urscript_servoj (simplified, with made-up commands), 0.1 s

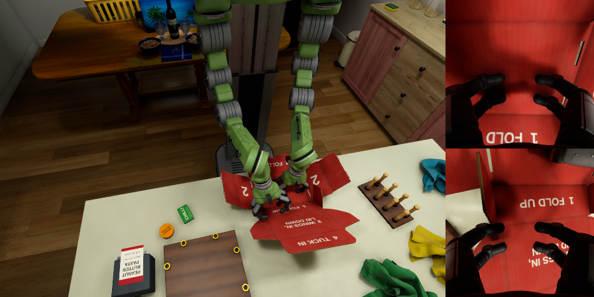R joints -9 12 41 57 158 107 62, 643 -54 89, 32 27 -91, -13 96 24, 44, tips 19 -30 130, 18 30 130, -18 30 131, -18 -30 131. L joints -17 -2 55 46 42 -120 -31, 517 59 1, 1 -2 -100, -2 100 -2, 44, tips 19 30 130, 18 -30 131, -18 -30 130, -18 31 130. Torso joints 701. Base. Camera 968 -259 929, -61 5 -79, 12 99 -3
right: servoj([-0.1581, 0.2052, 0.7111, 0.9952, 2.7631, 1.8629, 1.0807])
right: rq_move(166)
right: set_thumb([0.019, -0.030, 0.130])
right: set_index([0.018, 0.030, 0.130])
right: set_middle([-0.018, 0.030, 0.131])
right: set_ring([-0.018, -0.030, 0.131])
left: servoj([-0.2984, -0.0418, 0.9514, 0.8021, 0.7266, -2.0928, -0.5421])
left: rq_move(167)
left: set_thumb([0.019, 0.030, 0.130])
left: set_index([0.018, -0.030, 0.131])
left: set_middle([-0.018, -0.030, 0.130])
left: set_ring([-0.018, 0.031, 0.130])
set_torso([0.701])
set_base([0.000, 0.000, 0.0000])

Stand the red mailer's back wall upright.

right: servoj([-0.1462, 0.1241, 0.7693, 1.0546, 2.7569, 1.9542, 1.0461])
right: rq_move(167)
right: set_thumb([0.019, -0.030, 0.131])
right: set_index([0.018, 0.030, 0.131])
left: servoj([-0.2865, -0.0344, 0.9114, 0.7924, 0.7251, -2.0514, -0.5778])
left: set_thumb([0.019, 0.032, 0.133])
left: set_index([0.018, -0.029, 0.132])
left: set_middle([-0.018, -0.030, 0.131])
left: set_ring([-0.018, 0.037, 0.137])
set_torso([0.699])
